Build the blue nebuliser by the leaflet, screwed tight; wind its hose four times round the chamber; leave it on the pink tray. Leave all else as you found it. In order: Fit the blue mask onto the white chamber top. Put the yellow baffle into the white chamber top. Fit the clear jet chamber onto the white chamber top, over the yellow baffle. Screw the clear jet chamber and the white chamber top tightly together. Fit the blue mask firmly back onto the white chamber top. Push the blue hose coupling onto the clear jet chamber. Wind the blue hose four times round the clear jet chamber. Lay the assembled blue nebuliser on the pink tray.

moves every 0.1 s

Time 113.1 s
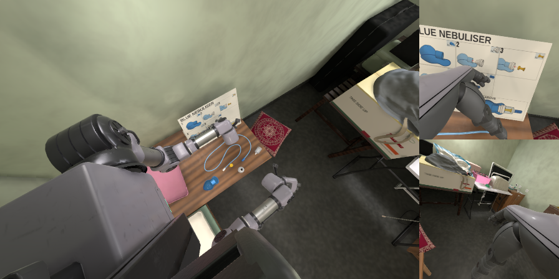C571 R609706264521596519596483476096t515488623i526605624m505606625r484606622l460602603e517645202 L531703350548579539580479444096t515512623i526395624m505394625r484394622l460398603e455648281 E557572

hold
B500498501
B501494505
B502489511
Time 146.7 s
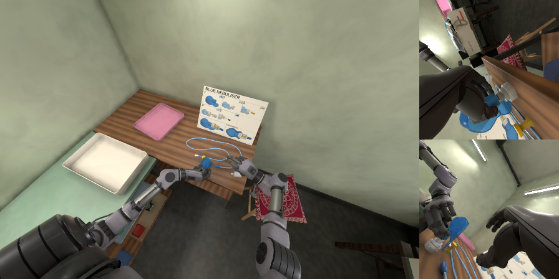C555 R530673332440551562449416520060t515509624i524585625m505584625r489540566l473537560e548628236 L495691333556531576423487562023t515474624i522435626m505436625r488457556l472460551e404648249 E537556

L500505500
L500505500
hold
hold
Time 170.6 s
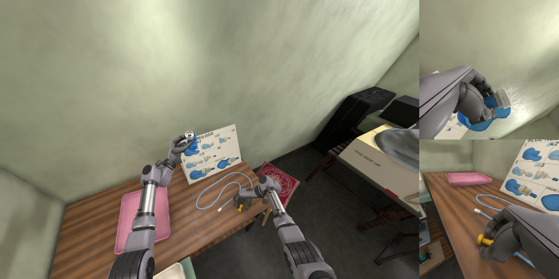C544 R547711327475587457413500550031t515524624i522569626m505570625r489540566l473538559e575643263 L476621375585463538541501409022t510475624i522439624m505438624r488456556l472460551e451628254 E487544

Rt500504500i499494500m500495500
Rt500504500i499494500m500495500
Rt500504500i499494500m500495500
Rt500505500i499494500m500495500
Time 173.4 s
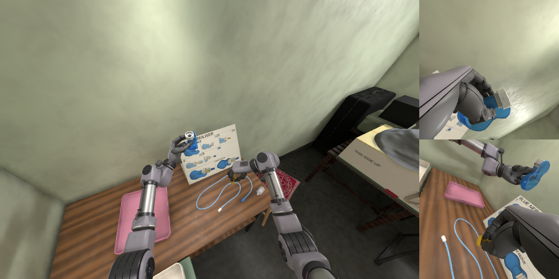C544 R533669351478598499404479520005t515535624i521554625m505557625r488543556l472540551e572638269 L476621375585463538541501409022t509475624i522439624m505438624r488456556l472460551e451628254 E487544

R472449530525489501500t502510497
R472449528524490500500t502512496i499492497
R472448526524490500500t502511497i499493498
R472447524525490500500t502510498
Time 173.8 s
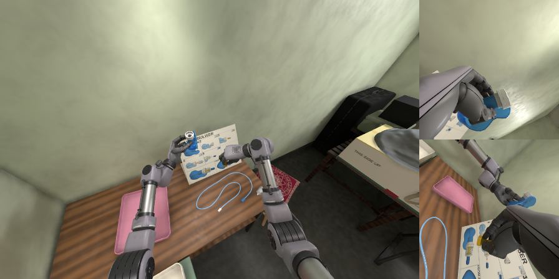C544 R522647363476593529403475497005t515535624i521554626m505557625r488543556l472540551e563632276 L476621375585463538541501409022t509475624i522439624m505438624r488456556l472460551e451628254 E487544

R473445523527490499500t502510497i499492497
R474445521527491499500
R474444518527491499500
R475444516527491498500t501511496
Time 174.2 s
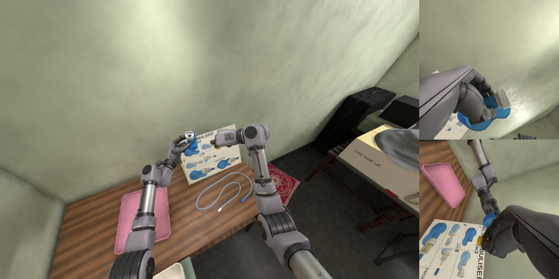C544 R511624372471576558405482476005t516535624i521554626m505557625r488543556l472540551e554626281 L476621375585463538541501409022t509475624i522439624m505438624r488456556l472460551e451628254 E487544

R475443513528492498500t501510497
R475446510527493498500t501509497
R473454505523494499500m500497499
R470462502519495499500i499493498
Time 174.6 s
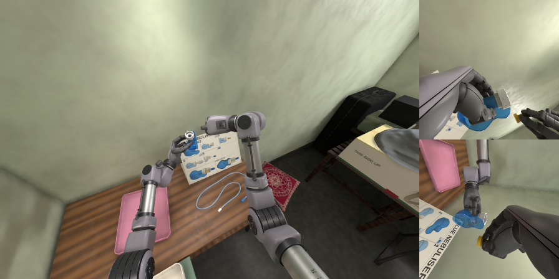C544 R500602376466553578407496462005t515535624i521554626m505557625r488543556l472540551e546619284 L476621375585463538541501409022t509475624i522439624m505438624r488456556l472460551e451628254 E487544

R467477498513497499500t502510497
R463487494507498499500
R463498492503499500500t500503500i500499500
R464503492501500500500m500499499r500500501l500500501
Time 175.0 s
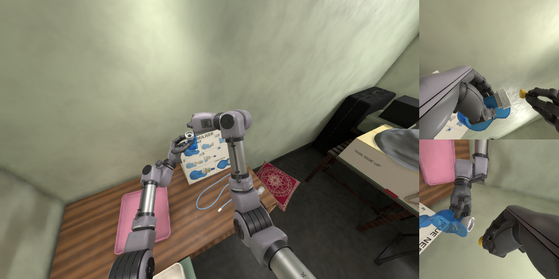C544 R485597374464545582408500460000t516539623i521550625m505556625r488543556l472540551e534617281 L476621375585463538541501409022t509475624i522439624m505438624r488456556l472460551e451628254 E487544

R472510494i500498499m500498499
R480513495t500504499i500497499l500499501
R489511497r500500501l500499501
hold
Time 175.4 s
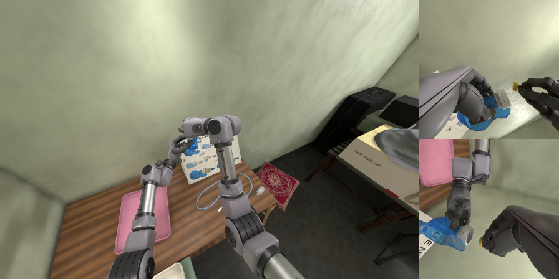C544 R478601372465545582408500460000t516539624i521550625m505556625r488543557l472539552e527618277 L476621375585463538541501409022t509475624i522439624m505438624r488456556l472460551e451628254 E487544

R499500500
hold
hold
R500500500496500496500
R500500500492500491500
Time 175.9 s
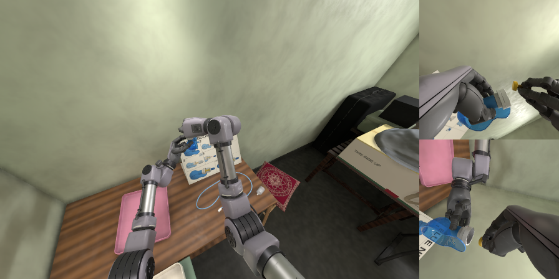C544 R478601372466548581408501460000t516539624i521550625m505556625r488543557l472539552e527617278 L476621375585463538541501409022t509475624i522439624m505438624r488456556l472460551e451628254 E487544

R499499500489501488500t500505499i500497499m500497500
R499500499488501488500t500504499
R499500499488501488500t500506498m500497499
R499500500488500487500t500505499
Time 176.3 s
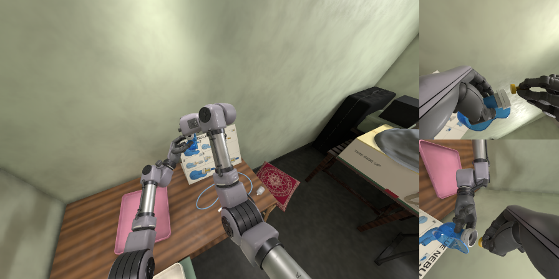C544 R478602372476565572409510460000t515539624i521550625m505555625r488543557l472539552e524607282 L476621375585463538541501409022t509475624i522439624m505438624r488456556l472460551e451628254 E487544

R499500501488500487500t500505498
R499500501488501488500t500506498i500496499
R499501500488501487500t500504499i500497499m500498499
R498501500489500488500t500505498i500496498
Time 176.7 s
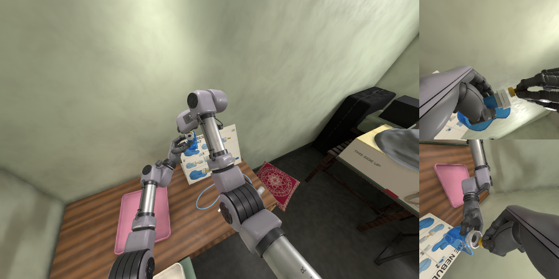C544 R478603372489579560411520458000t515539624i521550625m505555625r488543557l472539552e522592286 L476621375585463538541501409022t509475624i522439624m505438624r488456556l472460551e451628254 E487544

R498500500492500492500i500497499
Rt501507498i500498499m500497499r500500499
Rt501506498i500499499l500501499
R500501499500500500500
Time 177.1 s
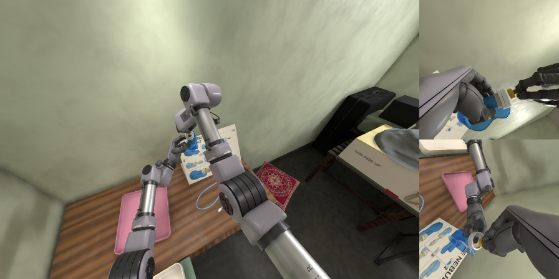C544 R477603371495584554413523457000t515538624i520547624m505554625r488543557l472540552e522583288 L476621375585463538541501409022t509475624i522439624m505438624r488456556l472460551e451628254 E487544

Rt501507498i500498499m500497499r500500501
R502502498503500502500l500499501
R504504496505500506500
R504505495505500506500t501508498
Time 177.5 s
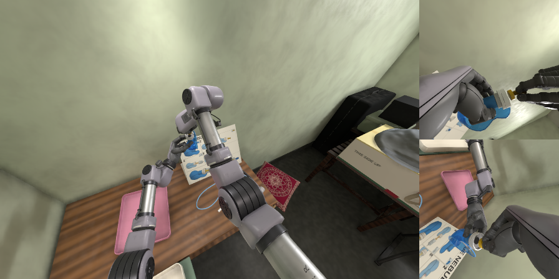C544 R478604371492582557412522457000t514538624i520547624m505553625r488543558l472539552e522590286 L476621375585463538541501409022t509475624i522439624m505438624r488456556l472460551e451628254 E487544

R503503498i500500499m500498499
R500503500t502509498
R500507501t502510497i500499499m500498499r500500499l500501499
R500510501t502512496m500497499
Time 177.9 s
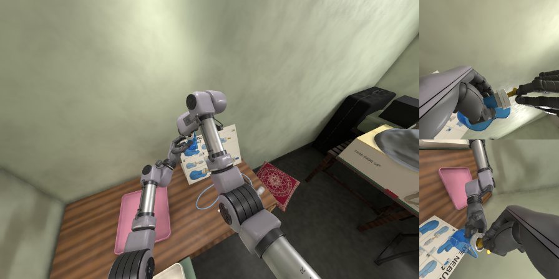C544 R479606370490580559412520458000t514539624i520547625m505551624r488543558l472539552e522594285 L476621375585463538541501409022t509475624i522439624m505438624r488456556l472460551e451628254 E487544

R500510501t502512496i500499500r500500499
R499506501t502506498i500503500m500503501r500499501l500500501
Rt501492500i501514501m500515502r500498505l500499504
Rt501480500i502521501m500519501r500497507l501498506
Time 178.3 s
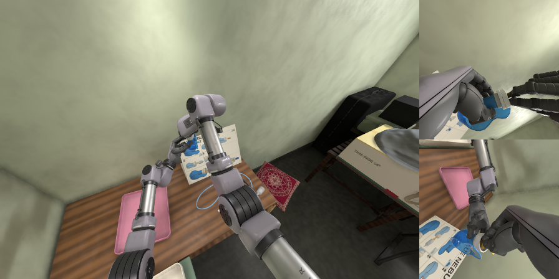C544 R478608371490580559412520458000t515540623i521551626m505555624r488541559l472540553e522595285 L476621375585463538541501409022t508475624i522439624m505438624r488456556l472460551e451628254 E487544

Rt500479501i502524500m500521501r500498507l500499505 Lt506480495i499511496m500508497
Ri502519499r500500505l500499504
Ri502518498 Lt507477494i499512496m500511495
Ri501515498 Lt507474493i499513495m500513494
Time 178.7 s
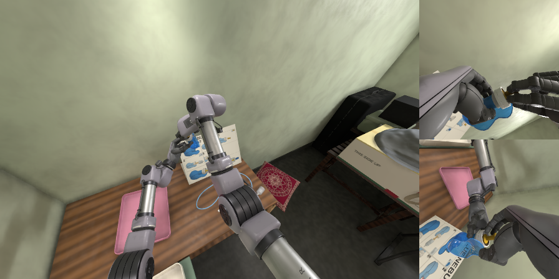C544 R478608371490580559412520458040t515519624i523573624m505575625r489540566l473538559e522595285 L476621375585463538541501409022t508475624i522440624m505437625r488456556l472460551e451628254 E487544

Ri501511500 Lt507471491i499515494m500514493
Ri500498501 Lt505476493i499513495m500510495
Ri499493502 Lt504480495i499511496m500508496
R501494500
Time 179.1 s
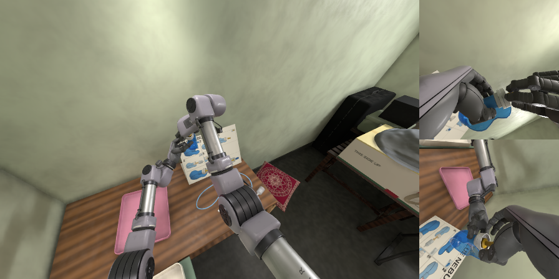C544 R478609371490580559412520458044t514518624i523579625m505575625r489540566l473538559e522595285 L476621375585463538541501409022t509476624i522439624m505438624r488456556l472460551e451628254 E487544

R501487499
R501482498
R501481498i500499500
R501477495
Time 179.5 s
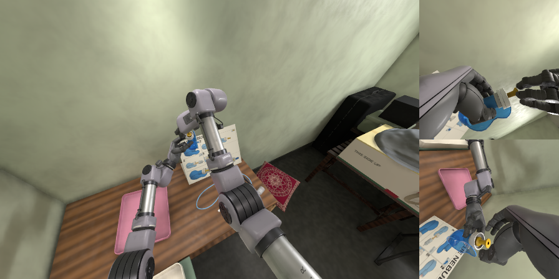C544 R479602370490580559412520458042t514518624i523576625m505575625r489540566l473538559e522593286 L476621375585463538541501409022t509476624i522439624m505438624r488456556l472460551e451628254 E487544

R502473493
R502469490
R502467489
R502476491
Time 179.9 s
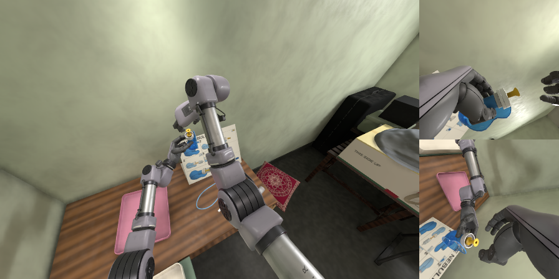C544 R480590366490580559412520458042t514518624i523575625m505575625r489540566l473538559e521588287 L476621375585463538541501409022t509476624i522439624m505438624r488456556l472460551e451628254 E487544

R501490496
hold
hold
R521498506499501500500t501499500i500501500m500501500
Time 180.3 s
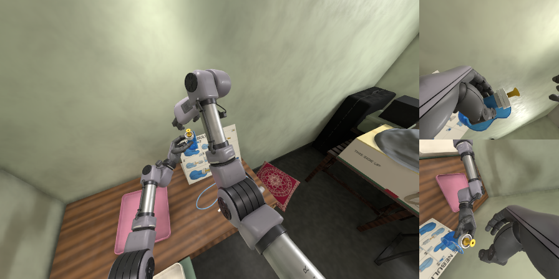C544 R480588365490580559412520458042t514518624i523575625m505575625r489540566l473538559e521587287 L476621375585463538541501409022t509476624i522439624m505438624r488456556l472460551e451628254 E487544

R542499511499502500500t501495500i500504500m500504500
R553506516499506501500t500493500i501507500m500507500
R549518516497510503500t500494500
R544532517496515504500m500503500
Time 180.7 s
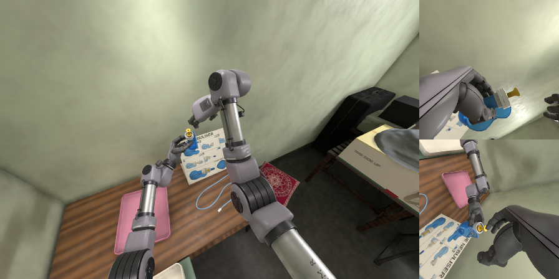C544 R498590370493581558408517464054t515513624i524581625m505582625r489540566l473538559e531592291 L476621375585463538541501409022t509476624i522439624m505438624r488456556l472460551e451628254 E487544

R541542517495519504500
R541550514495522504500
R540552511496522504500 L502499499500501500500
R540553507496521503500 L508494497499505501500
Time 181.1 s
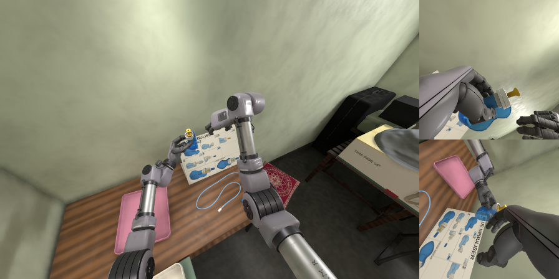C544 R515609376504585552401510491056t515511625i524582625m505582625r489540566l473538559e542607289 L476621375585464537540501409022t509476624i522439624m505438624r488456556l472460551e451628254 E487544

R541553504497521503500 L516489495498509501500
R543553500498521503500 L520485494497512502500t503479495m500508497
R544552496498520502500 L521485494496513502500t503478494m500509497
R543551493499519501500 L521485494497513502500t503479495m500508497
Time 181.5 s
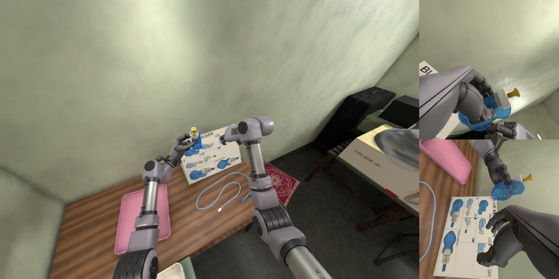C544 R533631377515588546402506520056t515511625i524582625m505582625r489540566l473538559e552623282 L484616372591467525526498404022t508475624i522439624m505438624r488456556l472460551e454628255 E487544

R543550491500519501500 L521485494497513502500
R543549487500518501500 L521486494497512502500t505480495
R544549484500517501500 L521485494497512502500t505478494m500510496
R545548481501516500500 L521485494497513502500t505480495m500509496
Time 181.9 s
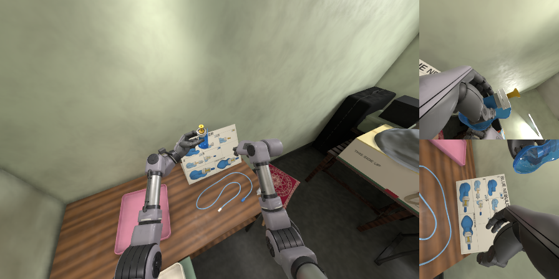C544 R551651372525588540411504545056t515511625i524582625m505582625r489540566l473538559e563638270 L492610369595470511509494401022t508475624i522439624m505437624r488456556l472460551e457624258 E487544

R545547478502515499500 L521485494497513503500
R542545475503514499500 L521486494497513502500
R542545473504513500500 L521485494497513502500
R539545472504512500500 L521485493497513502500
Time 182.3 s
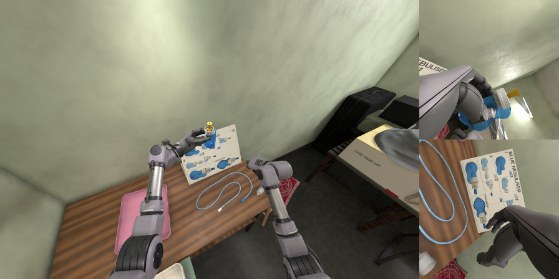C544 R570670362533587538422503562056t515511625i524582625m505582625r489540566l473538559e576649253 L501604366596472494491489401022t509475624i522439624m505438624r488456556l472460551e458617262 E487544

R534543474504510499500 L521486494497512503500
R525542479503507499500 L521485494497512502500
R516539486502504500500 L520486495498512502500t505478494m500509496
R509525493501502500500 L513491497499508501500t505480495
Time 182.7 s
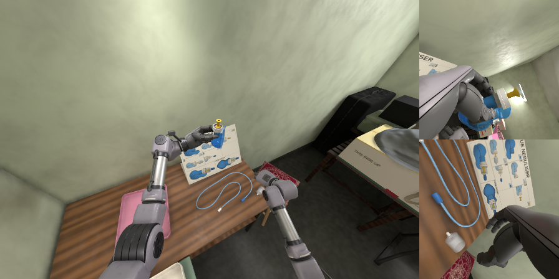C544 R581687353537585537429500570056t515511625i524582625m505582625r489540566l473538559e584653240 L510599363594475478474485405022t509475624i522439624m505438624r488456556l472460551e459607267 E487544

R503510498 Lt505478494
L500500500t504480495
hold
R499502500
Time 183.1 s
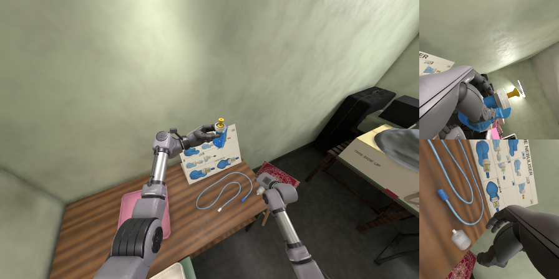C544 R582690352538585537429500571056t515511625i524582625m505582625r489540566l473538559e584653238 L511598363594475476472485405022t509475624i522439624m505438624r488456556l472460551e459604269 E487544

R497512498
R494524495
R493531493
R494530494
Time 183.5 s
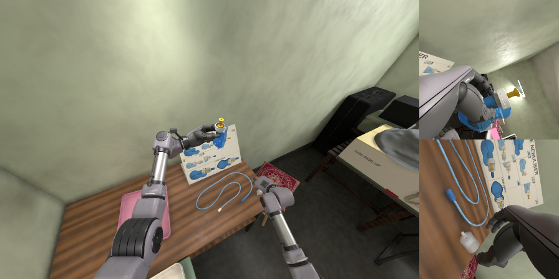C544 R580698351537585537429500571056t515511625i524582625m505582625r489540566l473538559e581654237 L511598363594475476472485405022t509475624i522439624m505438624r488456556l472460551e459604269 E487544

R497526497
R499523499
R502519502
R504515504
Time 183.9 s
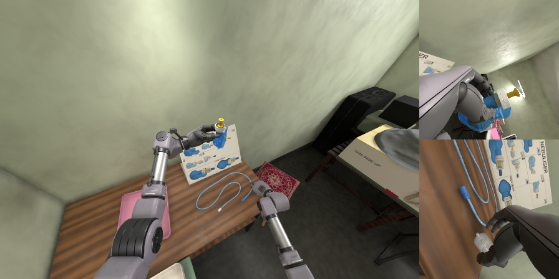C544 R579708350538585537429500571056t515511625i524582625m505582625r489540566l473538559e578655237 L511598363594475476472485405022t509475624i522439624m505438624r488456556l472460551e459604269 E487544

R504509504
hold
hold
Rt500503500i500498500m500498500
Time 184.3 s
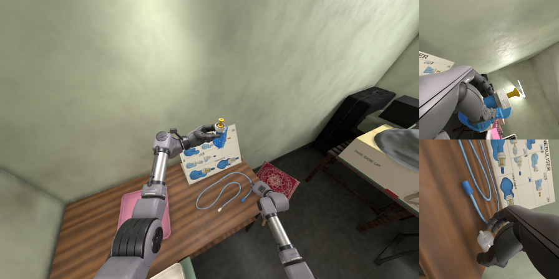C544 R580710351538585537429500571056t515511624i524582625m505582625r489540566l473538559e578655238 L511598363594475476472485405022t509475624i522439624m505438624r488456556l472460551e459604268 E487544

Rt500506500i500495500m500495500
Rm500495500
Rt500505500i500495500m500495500
Rt500504500i500495500m500495500
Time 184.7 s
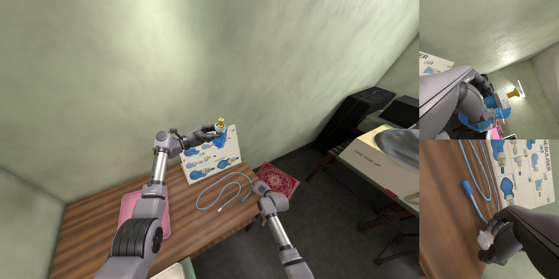C544 R580710351538585537429500571044t515518625i523576625m505576625r489540566l473538559e578655238 L511598363594475476472485405022t509475624i522439624m505438624r488456556l472460551e459604269 E487544

Rt500504500i500495500m500495500
Rt500504500i500495500m500495500
Rt500504500i500495500m500495500
Rt500504500i500495500m500495500
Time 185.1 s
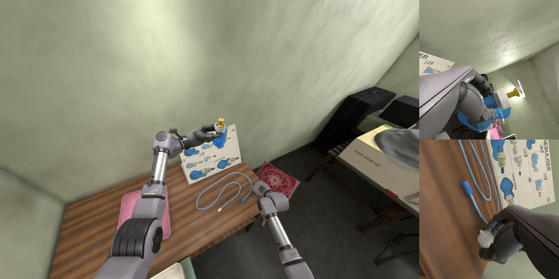C544 R580710351538585537429500571033t515522625i523570625m505570626r489540566l473538559e578655238 L511598363594475476472485405022t509475624i522439624m505438624r488456556l472460551e459604269 E487544

Rt500505500i500495500m500495500
Rt500508498i500496499m500496498
Rt502525492i499489496m500489495r500500497l500500498
Rt504540483i498481493m500482491
Rt505544480i498478493m500479491r500500497l500500497
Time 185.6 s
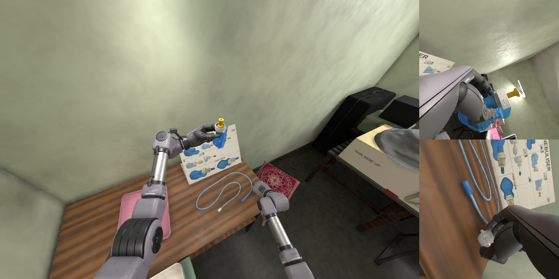C544 R580710351538585537429500571029t515525624i522568625m505569625r489540564l473538558e578655238 L511598363594475476472485405022t509475624i522439624m505438624r488456556l472460551e459604269 E487544

Ri498477492m500478490r500500497
Rr500500497l500500498
Rr500500497l500500498
Rr500500497l500500498
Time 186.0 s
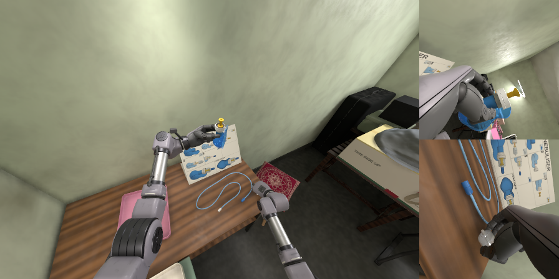C544 R580710351538585537429500571028t514525624i522568625m505569625r489540560l473538555e578655238 L511598363594475476472485405022t509475624i522439624m505438624r488456556l472460551e459604269 E487544

hold
R500497500t506542480r500501497l500501498
R500481500
R500463500
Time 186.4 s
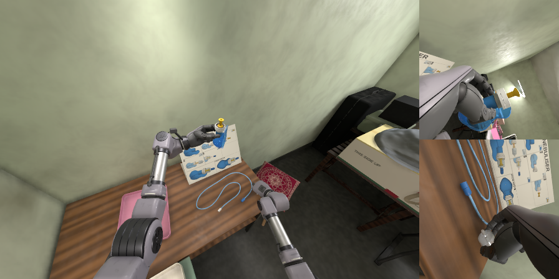C544 R580708351538585537429500571028t514525624i522568625m505569625r488541557l473539553e579655238 L511598363594475476472485405022t509475624i522439624m505438624r488456556l472460551e459604269 E487544

R500452500r500501499l500501498
R500455500
R500470500
R500488501
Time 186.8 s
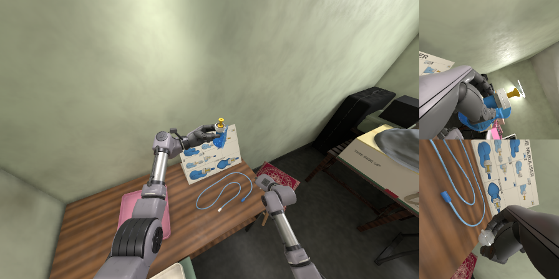C544 R580691351538585538429500571028t514525624i522568625m505569625r488542556l472540551e583654237 L511598363594475476472485405022t509475624i522439624m505438624r488456556l472460551e459604269 E487544

hold
hold
R490479513498506510500
R480457525497512521500
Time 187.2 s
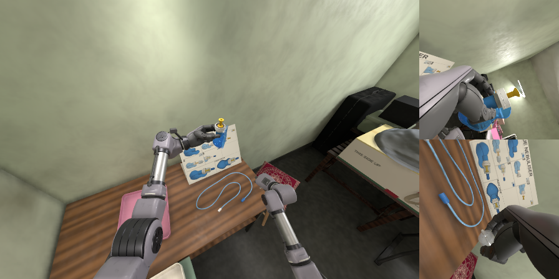C544 R579688352535587535431498573028t514525624i522568625m505569625r488542556l472540551e583653239 L511598363594475476472484405022t509475624i522439624m505438624r488456556l472460551e459604269 E487544

R475442533496514526500
R475442530495513526500
R476443527494512526500
R476443525494511525500
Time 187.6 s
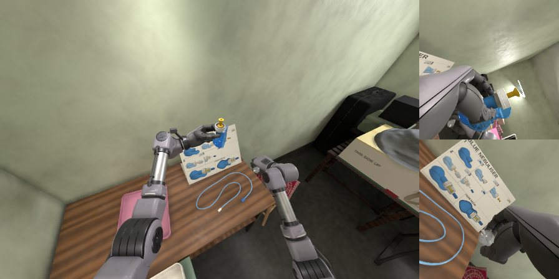C544 R568665364507597525450481585028t514525624i522568625m505569625r488542556l472540551e581647255 L511598363594475476472485405022t509475624i522439624m505438624r488456556l472460551e459604268 E487544

R476441523493510524500t507542480r500501500l500501500
R476440520493509524500
R478441517493508523500
R478439515492508523500
